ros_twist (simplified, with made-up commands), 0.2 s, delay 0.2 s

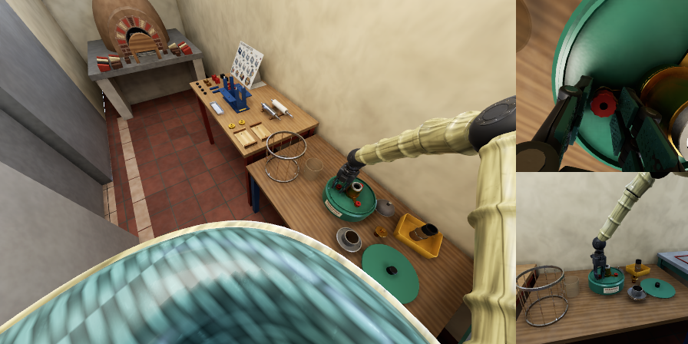R 789 52 817, 0 -1 -100, -7 -100 1, 33. Base. Camera 106 50 1621, 46 40 -80, 66 -75 0

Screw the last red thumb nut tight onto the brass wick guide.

twist: {linear: {x: 0.009, y: 0.016, z: 0.000}, angular: {x: 0.02, y: -0.01, z: 2.22}}
gripper: {position: 0.033}
cmd_vel: {linear: {x: 0.000, y: 0.000}, angular: {z: 0.00}}
